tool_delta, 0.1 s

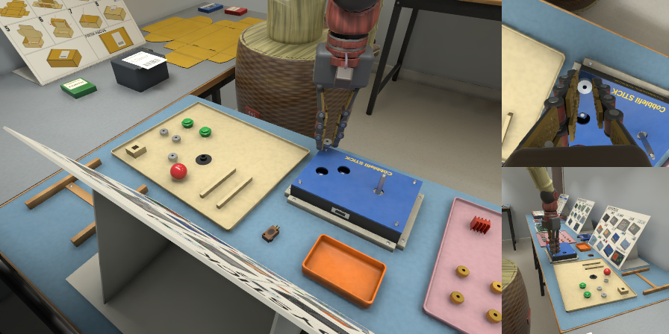R 151 381 518, -1 100 0, 98 1 -17, 17. Camera 457, -1 66 75, 100 1 0

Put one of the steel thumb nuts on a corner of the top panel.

R500501504499500500493
